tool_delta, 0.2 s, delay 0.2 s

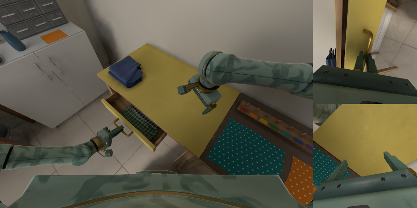R 172 413 276, 7 98 17, -45 -12 88, 108. L -194 616 224, 58 44 69, -29 90 -33, 11. Base. Head 0 58. Camera 1307, 0 85 53, 100 0 0

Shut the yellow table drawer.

R500500500 L500479537502501501489 B500500500
